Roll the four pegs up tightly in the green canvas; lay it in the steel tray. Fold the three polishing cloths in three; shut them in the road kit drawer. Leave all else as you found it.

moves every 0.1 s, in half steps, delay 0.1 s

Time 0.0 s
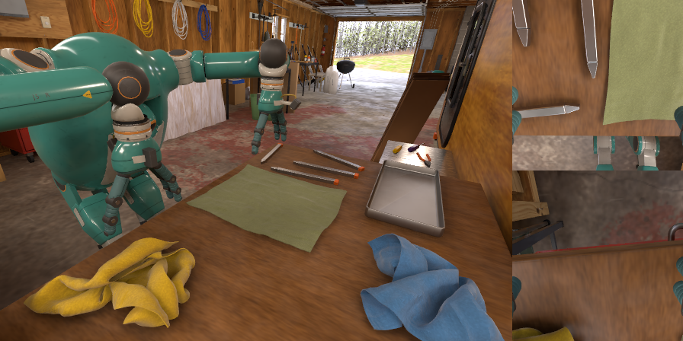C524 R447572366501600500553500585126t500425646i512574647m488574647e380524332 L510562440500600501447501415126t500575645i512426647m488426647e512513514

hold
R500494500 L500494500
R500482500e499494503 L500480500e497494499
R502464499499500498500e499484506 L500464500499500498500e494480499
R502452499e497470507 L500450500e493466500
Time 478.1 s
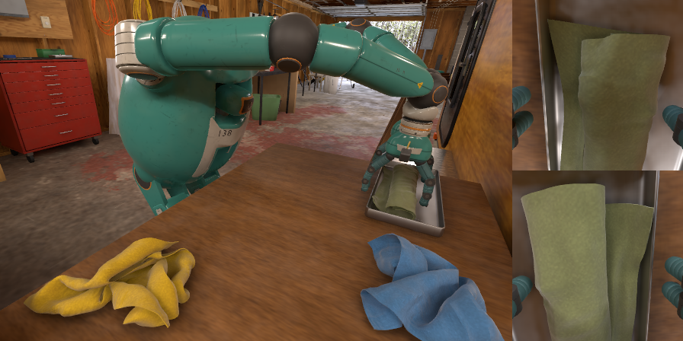C524 R584574396497600502413497549112t500435645i512564647m488563646e514497383 L600576426498600501587503451111t500565645i512436647m488436647e577489489

R498512501 L500510500
R500508500t500502500m500499500 L500508500t500499500
R498504501t500506501i500497501m500496501 L498504501t500495501i500503501m500503501
R497502503t500504500i500497500m500497500 L497502503t500496500i500503500m500503500
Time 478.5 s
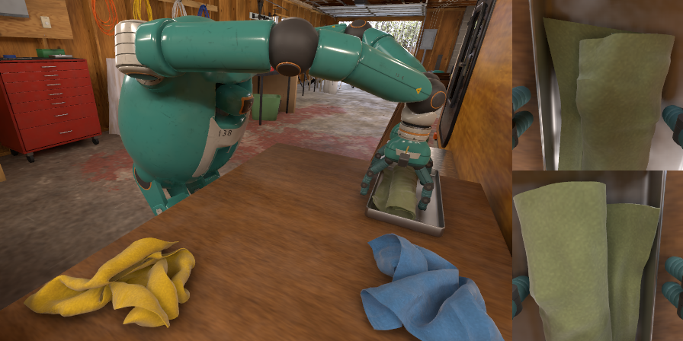C524 R584577396497600502413497549111t500435645i512564647m488563646e515499383 L600577426498600501587502451111t500565645i512436647m488436647e577490489

R495502504t500506501i500496501m500496501 L497500503t500494501i500504501m500504501
Rt500513502i500491502m500490502 L496500501t500487501i500510501m500510501
R496502501t500524502i500483502m500483502 L496500501t500499500i500500499m500500499
R494502502t500526500i500481501m500481501 L497500503t500494500i500506500m500506500
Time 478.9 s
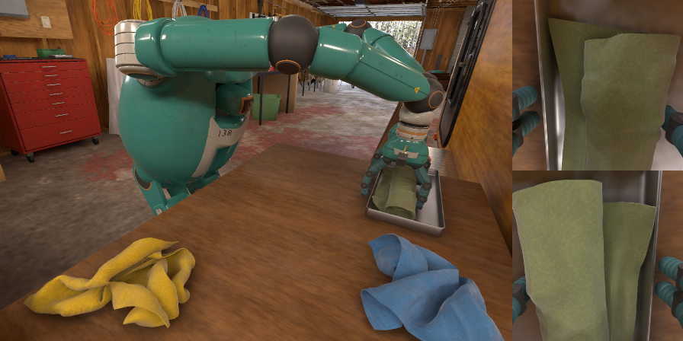C524 R584576396498600501413498549096t500443646i512557648m488555648e514498382 L599578426498600501587502451094t500554647i512444648m488444648e577489490

R492504503t500525498i500482499m500482499 L497500503t500505499i500500499m500500499
R494504502t500521496i500484498m500483498 L496500501t500499500i500503500m500504500
R496504500t500512497i500487498 L496500501t500488500i500511500m500511500
R498502501t500505498i500492498m500491498 L496500501t500498500i500499500m500500499
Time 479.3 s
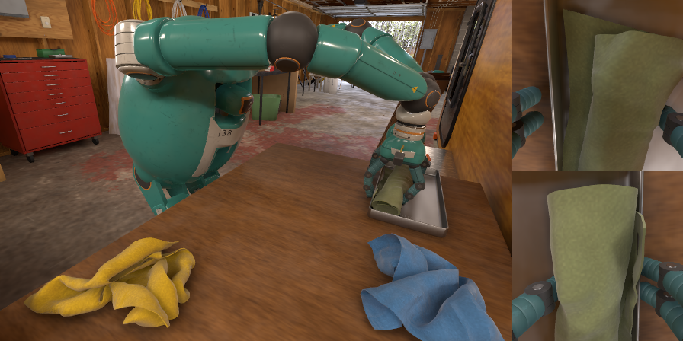C524 R582577397498600501413497549051t500471645i512538648m488538648e514497381 L598578427498600501587502451092t500555646i512446647m488446647e577489490

R496500501501500502500t500495501i500500499m500499499 L497500503t500493500i500505500m500505500
Rt500493501i500500499m500499499 L496500501t500503499i500500499m500499500
R496500501t500483501i500510500m500510500 L496500501t500500499i500503499m500504500
R495500504t500492501i500502500m500502500 L494500502t500492500i500508500m500510500
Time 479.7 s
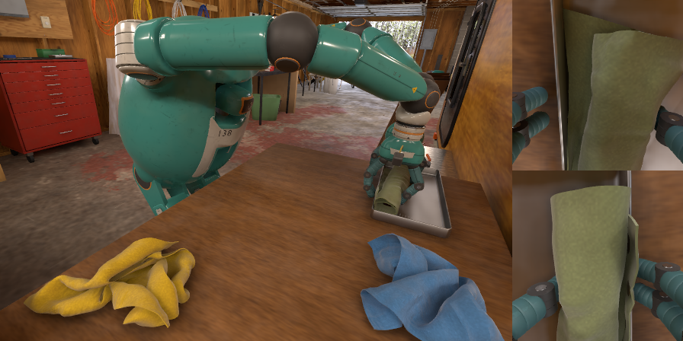C524 R582577397497600502413496549051t500467645i512536646m488535646e514497381 L598578427498600501587502451083t500550646i512451647m488450647e577489491

Rt500485500i500509500m500509500 Lt500498500i500502500m500502500
R496502501t500491500i500503500m500503500 L496500501t500491500i500507500m500506500
R494502502501500502500t500489500i500505500m500506500 L497500503t500502500i500501500m500501500
Rt500495500i500501500m500501500 L497500503t500496500i500505500m500506500
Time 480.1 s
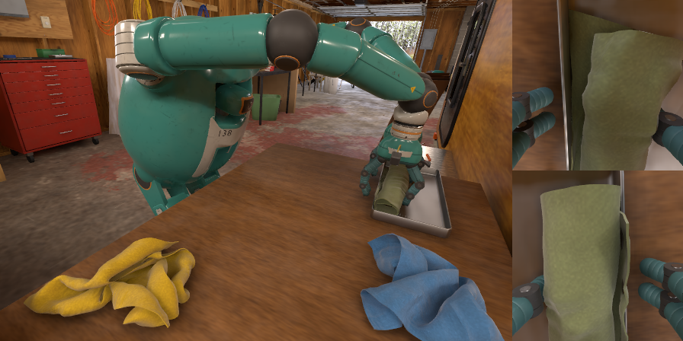C524 R581577398497600502413496549073t500453645i512543646m488543647e513496380 L597578428498600501587502451072t500545646i512456647m488457647e577488492

R496502501 L496500501t500500499i500499500m500499500
R496502501t500500501 L496500501t500496500i500504500m500504500
Rt500502501 Lt500500499i500498500m500497500
Rt500503501 L498500501
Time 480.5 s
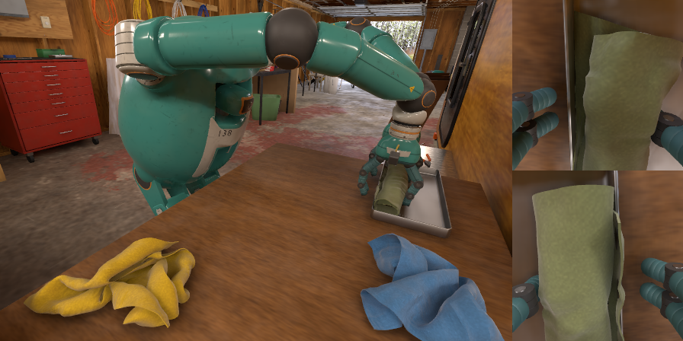C524 R580577398496600502413496549078t500449645i512544646m488544647e513496380 L596578428498600501587502451069t500545646i512458647m488459647e578488492

Rt500504500
R498502501t500505500 Li500499500
Rt500506500 Lt500499501
R500500500
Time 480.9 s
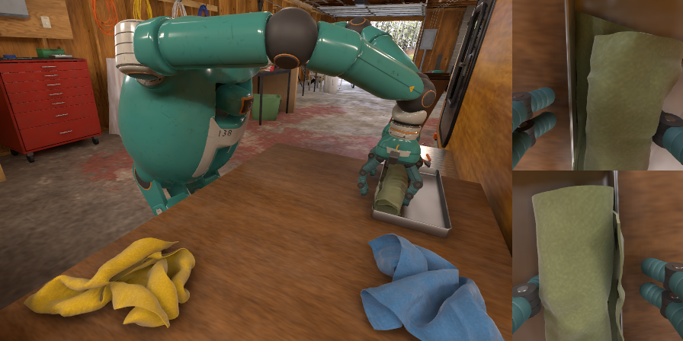C524 R580577398497600502413496549075t500452646i512544646m488544647e513496380 L596578428498600501587502451072t500546645i512456647m488456647e578488492

R502498499500500500500t500505500i500497500m500497500e502494506 L500498500i500501500m500501500
Ri500496500 L500498500501500502500t500495500i500504500m500503500
R500500500499500498500t500510499i500490499m500491499 L498500501t500497500i500503500
R498500501t500519497i500484498m500484498 L496502501t500495500i500504500m500504500
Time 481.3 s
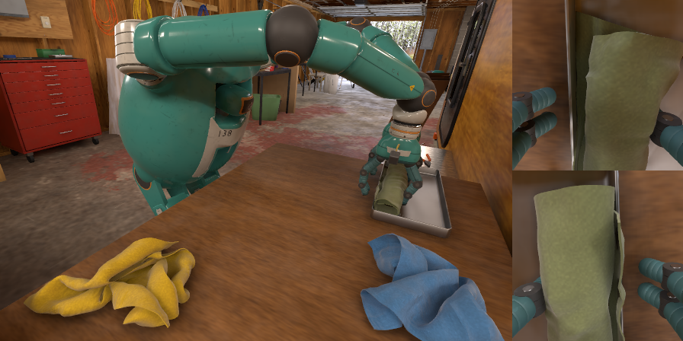C524 R580576398497600502413496549068t500457646i512541646m488542647e513495380 L596577428498600501587503451069t500544646i512458647m488458647e578488492

Rt500502500i500498500m500498500 L494500502t500486498i500510499m500510499
R496500501i500504501 L495500504t500498500i500502500m500502500
Ri500505501m500504501 Lt500491499i500508499m500508499
R496500501t500498500 L496500501t500502500i500499500m500499500
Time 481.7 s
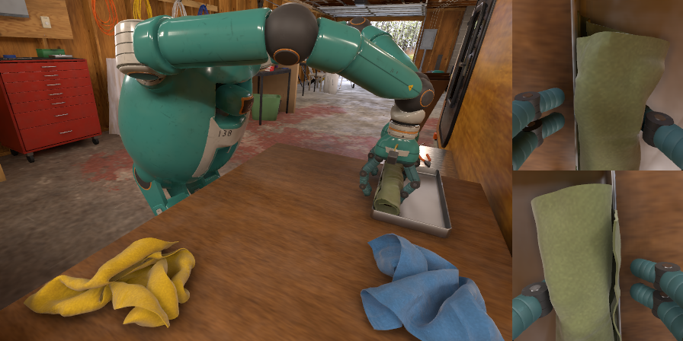C524 R579576398497600501413497549057t500462645i512536646m488536646e513494379 L595578429497600502587503451056t500537645i512464646m488464647e578488493

R497500503501500502500 L496500501t500499500i500500501m500501500
R497500503t500506500i500496500m500497500 L496500501
Rt500503500i500497500 L496500501t500500501
R496500501t500505500i500496500m500496500 L496500501t500495499i500504499m500504499
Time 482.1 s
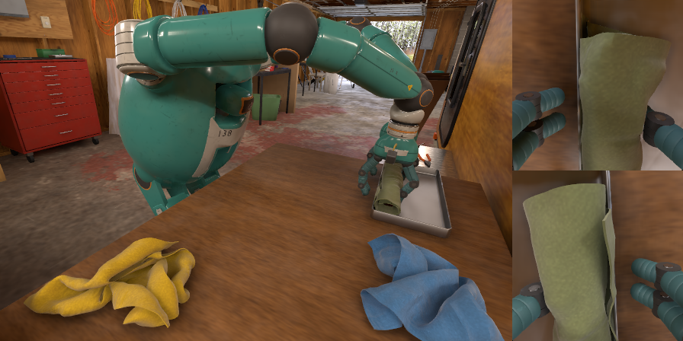C524 R579576399497600502413496549055t500463645i512535646m488535646e513494379 L594578429498600501587503451056t500537645i512464647m488465646e578487493

R496500501t500514497i500490498m500489498 L496500501501500502500t500497500i500502499m500502500
R496500501t500504500i500497500m500498500 Lt500493499i500505499m500504500
Rt500498501i500502501m500502501 Lt500499500i500500501m500499500
R500500500t500494501m500505501 Li500499500m500499500
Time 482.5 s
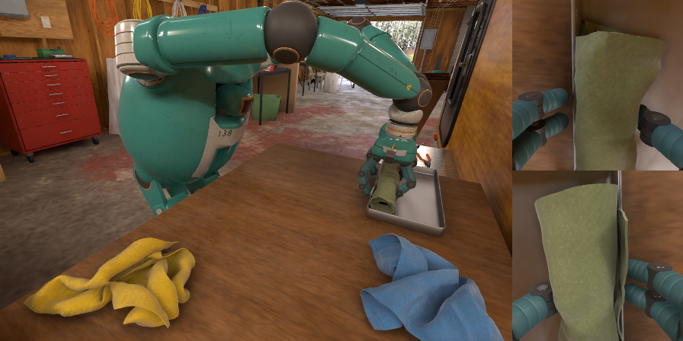C524 R578576399496600502413496549043t500470645i512529646m488529646e512494379 L594578429497600502587504451048t500534645i512468646m488468646e578487493

hold
Rt500499500i500501500
Rt500504500i500497500m500497500 Lt500497500i500503500m500503500
Rt500507499i500495499m500495499 Lt500494499i500505500m500504500
R498500501t500503500i500496500m500497500 Lt500497500i500503500m500502500
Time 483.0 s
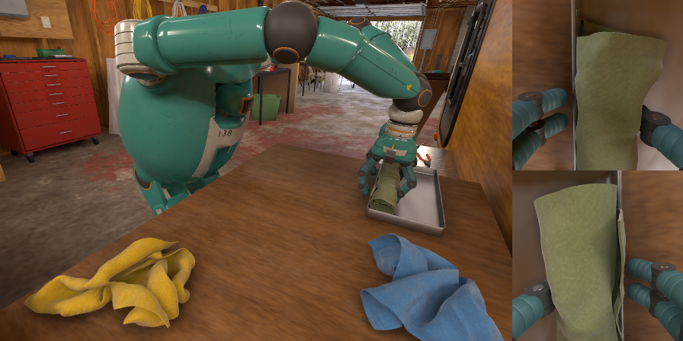C524 R578576399497600502413496549050t500466646i512533647m488533647e512494379 L594578429497600502587504451050t500534645i512467646m488467646e578487493

Rt500505499i500496499m500496499 Lt500495500i500503500m500503500
Rt500512497i500491498m500491498 L500500500t500487497i500509498m500509498
Rt500502500i500498500m500499500 L500500500501500502500t500499500i500501500m500501500
Rt500510498i500491499m500492499 Lt500490498i500509499m500508499
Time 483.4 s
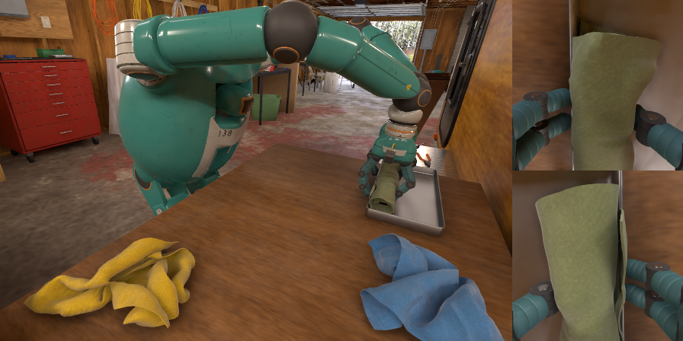C524 R578577399497600502413496549038t500472645i512527646m488527646e512494379 L594578429497600502587504451040t500528645i512472646m488472646e578487493

Rt500517495i500485496m500486497 L500500500t500482494i500516496m500515496
Rt500518494i500485496 Lt500479493i500517495m500516496
R500500500t500496502i500502501m500501501 Lt500502501i500500501m500500501
Rt500495502m500502501 Lt500503502m500499501
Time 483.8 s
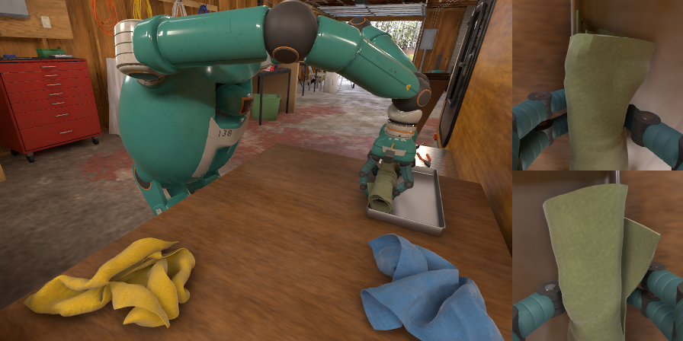C524 R578576399497600502413496549031t500477644i512524646m488525646e512494379 L594578429496600502587505451034t500525644i512474646m488474646e578488493

Rt500495502 Lt500503501
Rt500497501i500501500
hold
Rt500499500 Lt500499500i500501499m500501500
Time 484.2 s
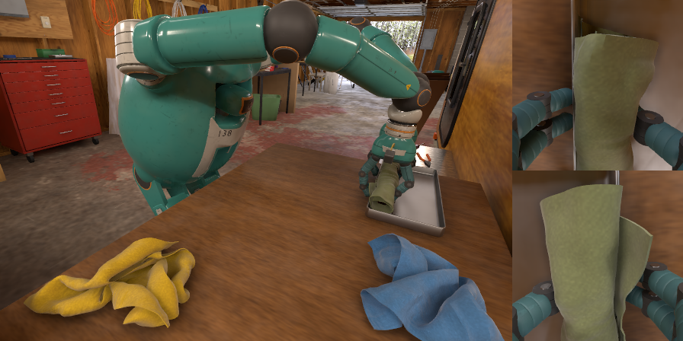C524 R578576399497600502413496549038t500471646i512526647m488527647e512493379 L594577429496600502587505451040t500529646i512473647m488473647e578488493

Rt500500499
Ri500499500m500499500 Lt500498500i500502499
Rt500495499i500505500m500505500 Lt500505500i500494500m500494500
R502498499 L504498499499502498500t500506500i500493500m500493500
R504498499t500494500i500508500m500508500 L506498498t500509500i500492500m500492500
R506498498 L506498498499500498500t500505500
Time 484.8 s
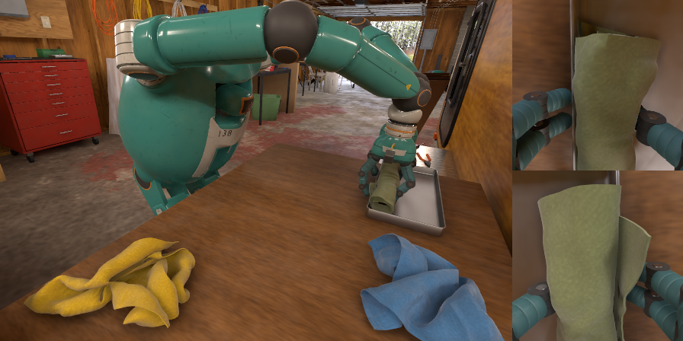C524 R578576399497600502413496549046t500467645i512530647m488530647e512494379 L594577429496600502587504451047t500533646i512469647m488469647e578488493

Rt500495500i500506500m500506500 L503500497t500505500i500494500m500494500
R503500497499500498500 L503498497i500496500
R503500497t500495500i500506500m500506500 L503498497t500505500i500494500m500494500
R505498496t500496500 L506498498499500498500
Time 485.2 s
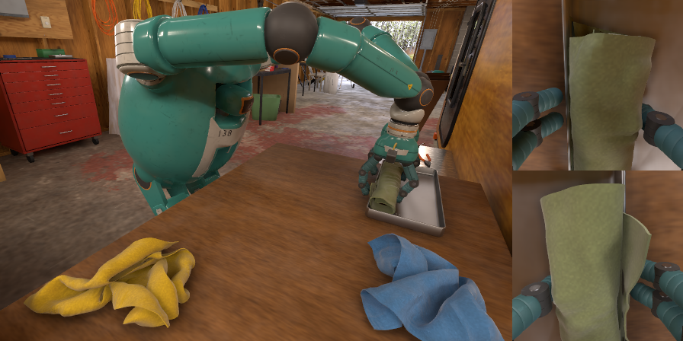C524 R579576399497600502413497549057t500462645i512536647m488536647e513494379 L595577429497600502587503451060t500539646i512462647m488462647e578488493

R506496498t500494500i500506500m500506500 L504498499t500506500i500494500m500494500
R504496499 L504496499
R502492499499500498500t500495500i500505500m500505500 L504492499t500505500i500495500m500495500
R502486499 L502486499
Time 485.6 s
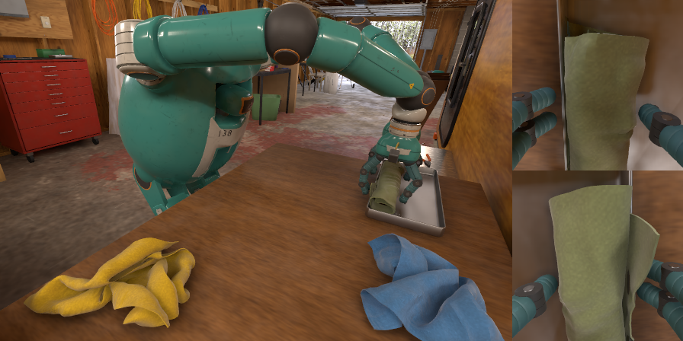C524 R580575398497600502413497549069t500456645i512542647m488542647e513494379 L596577428498600501587502451071t500545646i512456647m488456647e577487493

R502478499 L500478500499500498500
R500472500 L498472501
R500466500t500499500i500501500m500501500 L500468500i500499500
R500462500e497472503 L500462500
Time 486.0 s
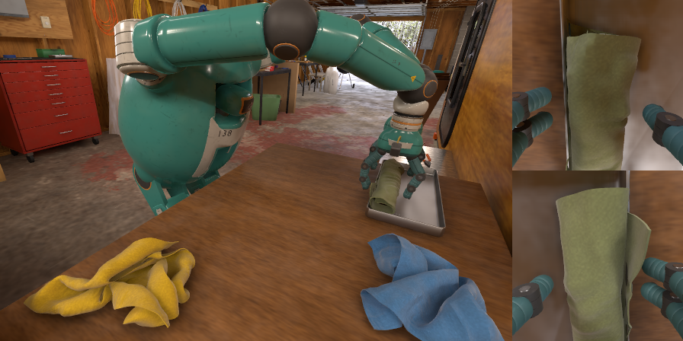C524 R580571398498600501413498549075t500453645i512545647m488545647e512492379 L596572428499600501587501451077t500548646i512453647m488453647e577485494

R500460500 L500458500
R500456500 L500456500
R500460500 L498460501
R500466500 L498466501
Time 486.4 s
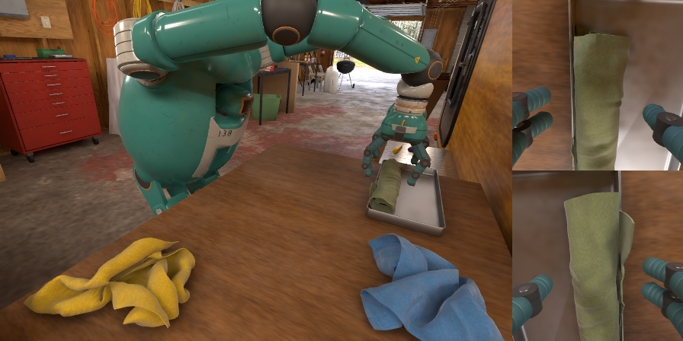C524 R580562398498600501413498549076t500453645i512546647m488546647e511486379 L596563428499600501587501451077t500548646i512453647m488453647e576481495

R500478500 L500478500
R500490500 L500492500
hold
hold
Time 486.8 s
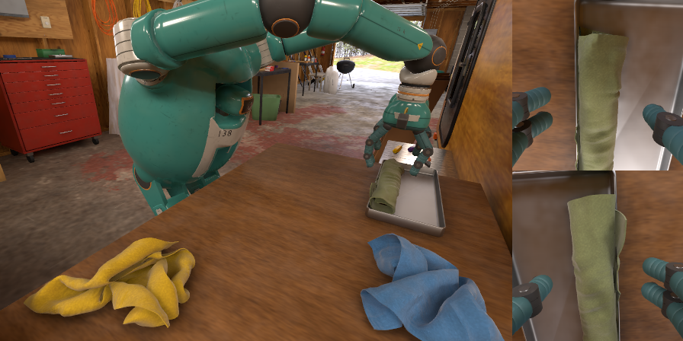C524 R580557398498600501413498549076t500453645i512546647m488546647e510484379 L596558428499600501587501451077t500548646i512453647m488453647e576479496

E498500
E483502
E455507
E421512
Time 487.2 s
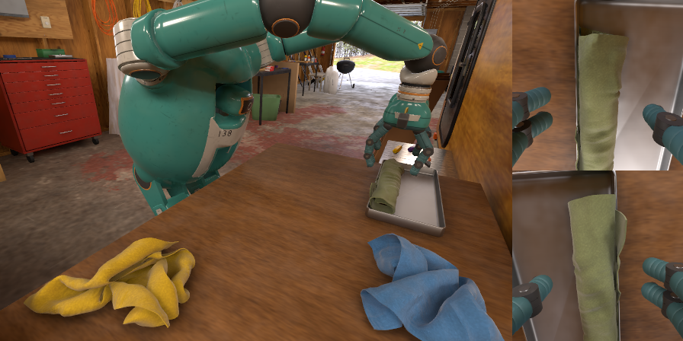C524 R580557398498600501413498549076t500453645i512546647m488546647e510484379 L596558428499600501587501451077t500548646i512453647m488453647e576478496

E390517
E370520
E365521
E375520
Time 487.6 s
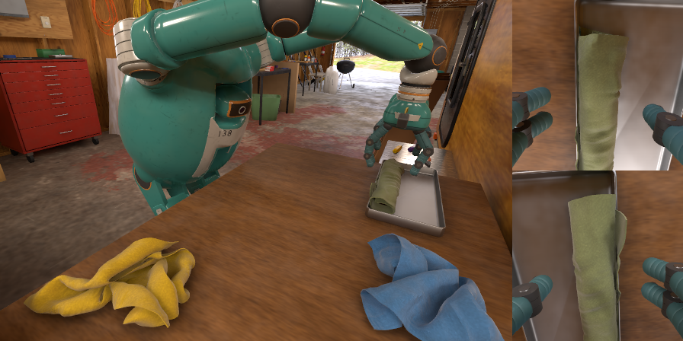C524 R580557398498600501413498549076t500453645i512546647m488546647e510484379 L596558428499600501587501451077t500548646i512453647m488453647e576478496

E399516
E434510
hold
hold
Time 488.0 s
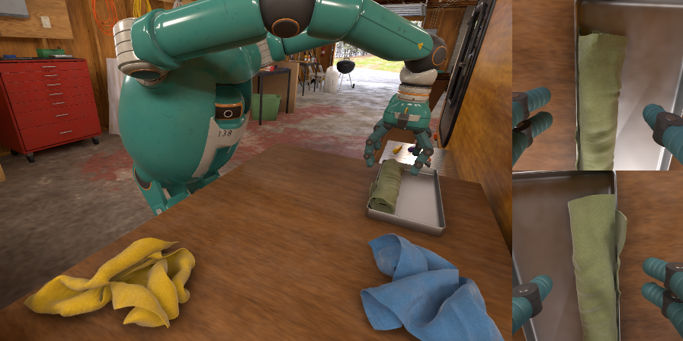C524 R580557398498600501413498549076t500453645i512546647m488546647e510484379 L596558428499600501587501451077t500548646i512453647m488453647e576479496

hold
hold
hold
hold
R494498492500506500500t500502500i500499500m500499500
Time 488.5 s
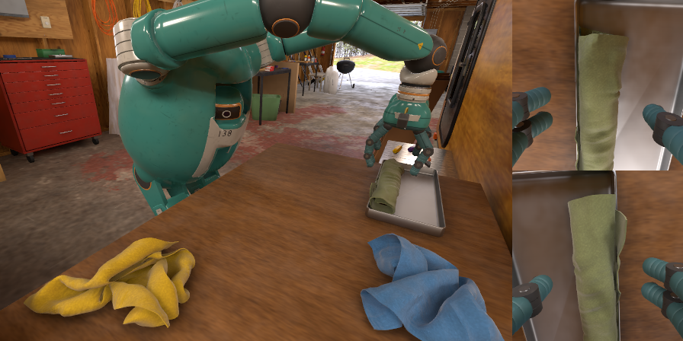C524 R580557398498600501413498549076t500453645i512546647m488546647e510484379 L596558428499600501587501451077t500548646i512453647m488453647e576479496

R486494484500512500500t500510500i500491500m500490500
R480490476498518499500t500512500i500489500m500488500
R477490469498522499500t500506500i500494500m500494500
R474490466500526500500t500508499i500494499m500494499e473474470
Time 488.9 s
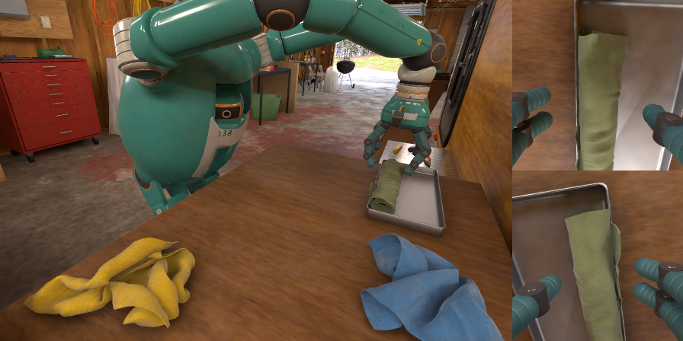C524 R577556394499600501419499558058t500462646i512538647m488537647e508481375 L596558428499600501587501451077t500548646i512453647m488453647e576479496

R471488463500530500500t500503500m500497500e474470472
R469486461498532499500t500508499i500493499m500493499
R467490460498532499500t500517496i500486497m500486497
R469490461498532499500t500499500i500500501m500501500
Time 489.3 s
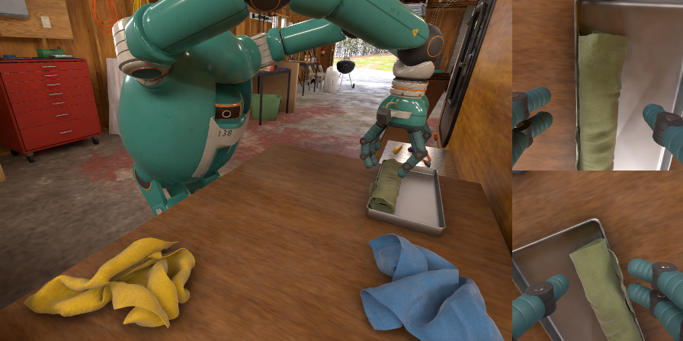C524 R571553386499600500434499575046t500469645i512532646m488531646e502476369 L596558428499600501587502451077t500548646i512453647m488453647e576479496

R471492463500532500500t500499501i500499501m500499501
R474494466500530500500e475484479
R476498466500528500500t500500501e479484484
R477500469500528500500
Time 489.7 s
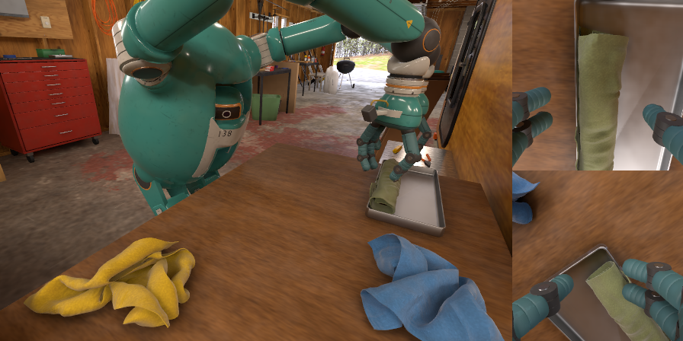C524 R564552378500600500453500588041t500471645i512529646m488528646e496471362 L596558428499600501587502451077t500548646i512453647m488453647e576479496

R477498469500530500500
R477502469499530502500
R478500467498532499500
R478500467498534499500
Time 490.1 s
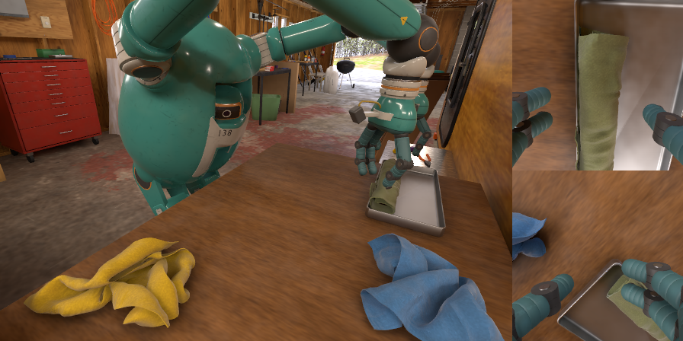C524 R559552371500600500475500597040t500471645i512528646m488528647e491469358 L596558428499600501587502451077t500548646i512453647m488453647e576478496

R476498466500534500500e480488488
R476500466500532500500e480486490
R478500467500532500500
R479498469500532500500
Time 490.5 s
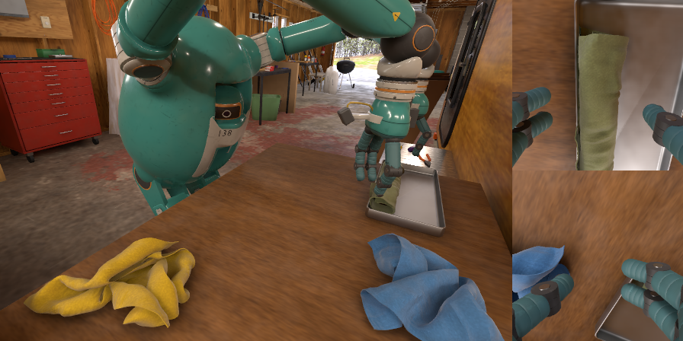C524 R554552363500600500499500600040t500471645i512528646m488528647e486467355 L596558428499600501587501451077t500548646i512453647m488453647e576478496

R479500471499532502500
R481500472500530500500e479510478
R482500474500528500500
R484500475500526500500
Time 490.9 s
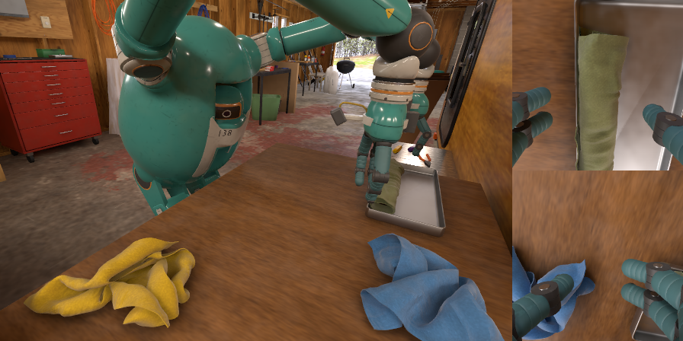C524 R550552357500600500523500597040t500471645i512528646m488528647e481467352 L596558428499600501587502451077t500548646i512453647m488453647e576478496

R485498477500524500500
R486500482500520500500
R490500485500518500500
R493500488500514500500e491508489
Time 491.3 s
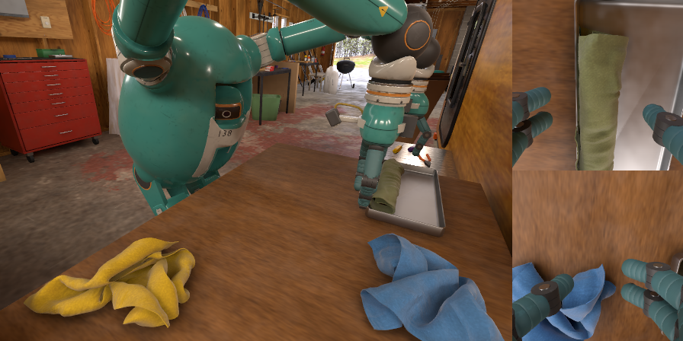C524 R547551352500600500540500592040t500471645i512528646m488528647e477467349 L596558428499600501587501451077t500548646i512453647m488453647e576478496

R494500492499510502500e492510490
hold
R500502500500502500500
hold
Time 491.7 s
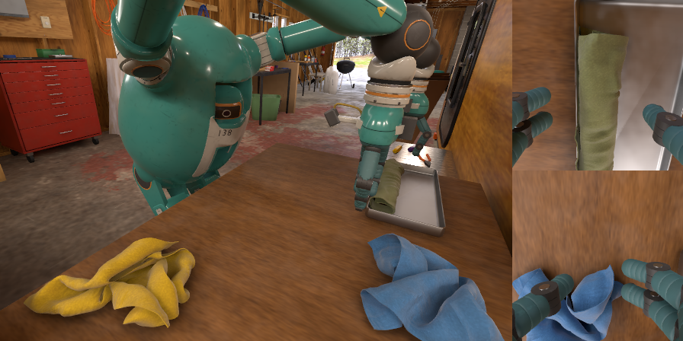C524 R546552351500600500545500589040t500471645i512528646m488528647e476468347 L596558428499600501587501451077t500548646i512453647m488453647e576478496

R500500500
hold
B500498500
B500493500
B500488500
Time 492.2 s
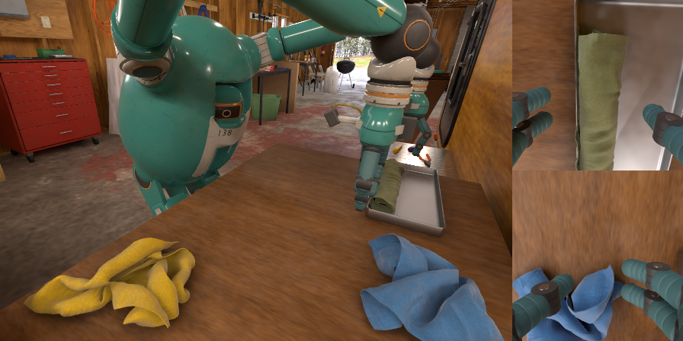C524 R546552351500600500546500589040t500471645i512528646m488528647e476468347 L596558428499600501587501451077t500548646i512453647m488453647e576478496

B500484500
B500480500
B500476500
B500472500
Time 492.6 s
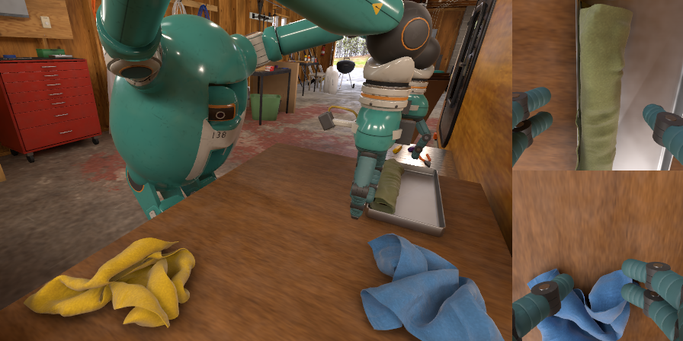C524 R542552344500600500546500589040t500471645i512528646m488528647e472468341 L592558421499600501587501451077t500548646i512453647m488453647e572478490

B500470500
B500467500
B500465500
B500464500
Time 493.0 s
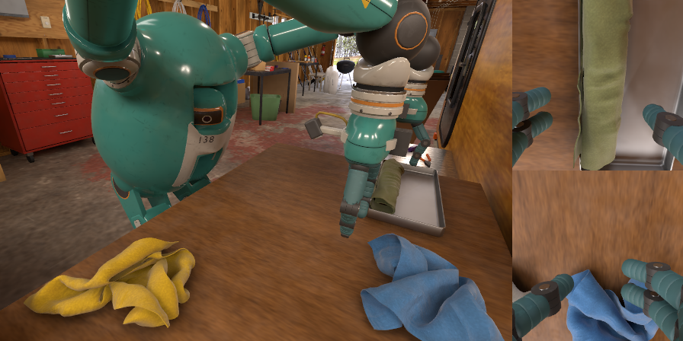C524 R534552332500600500546500589040t500471645i512528646m488528647e465468330 L584558410499600501587501451077t500548646i512453647m488453647e565478479

B500464500
B500463501
B500463501
B500464500
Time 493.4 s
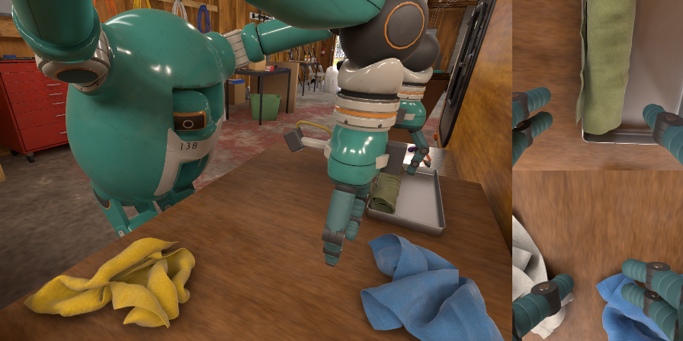C524 R526552319500600500545500589040t500471645i512528646m488528647e457468317 L576558396499600501587501451077t500548646i512453647m488453647e557478465

B500466500
B500469500
B500471500
B500474500
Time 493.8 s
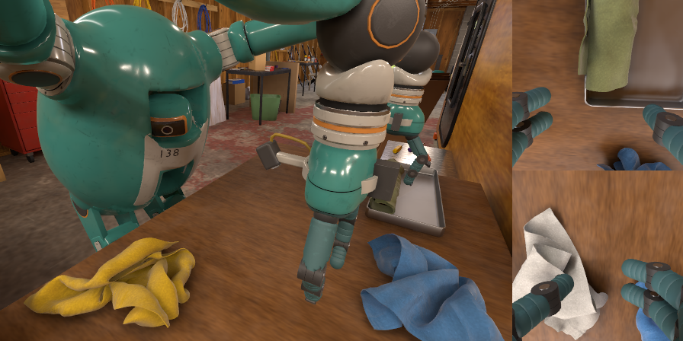C524 R518552306500600500545500589040t500471645i512528646m488528647e449468304 L568558384499600501587501451077t500548646i512453647m488453647e549478453

B500478500
B500482500
B500486500
B500491500
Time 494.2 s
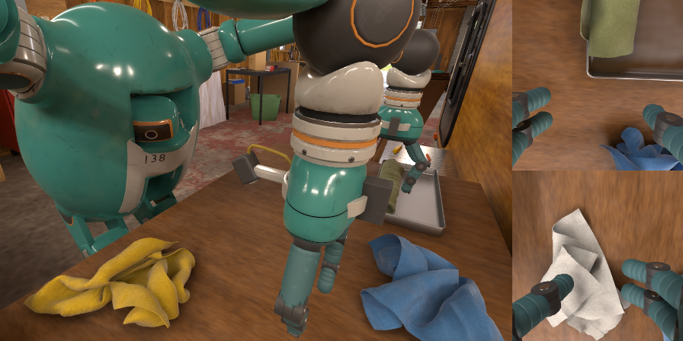C524 R513552298500600500545500589040t500471645i512528646m488528647e444468295 L563558376499600501587501451077t500548646i512453647m488453647e543478444

B500495500
hold
hold
hold
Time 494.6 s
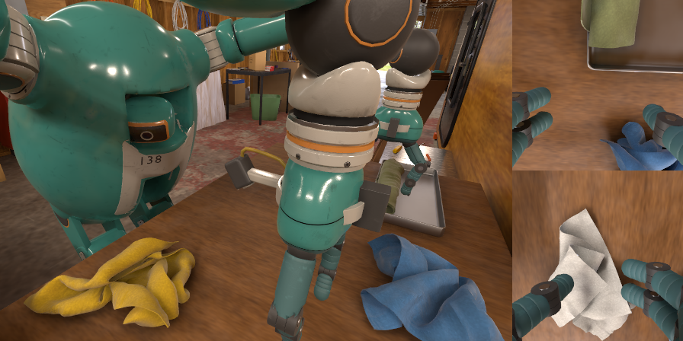C524 R512552297500600500545500589040t500471645i512528646m488528647e442468293 L562558374499600501587501451077t500548646i512453647m488453647e542478442

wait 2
E503500
E520499
E550497
E584495
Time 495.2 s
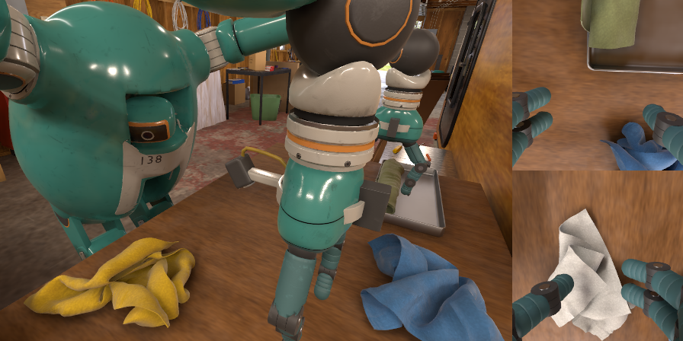C524 R512552297500600500545500589040t500471645i512528646m488528647e442468293 L562558374499600501587501451077t500548646i512453647m488453647e542478442

E610493
E621492
E614492
E589494
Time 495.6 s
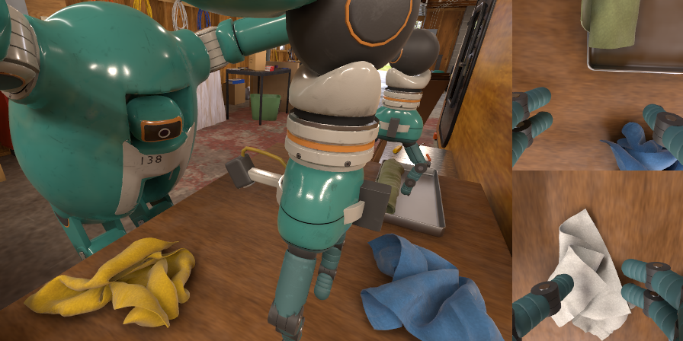C524 R512552297500600500545500589040t500471645i512528646m488528647e442468293 L562558374499600501587501451077t500548646i512453647m488453647e542478442

E553497
hold
hold
hold
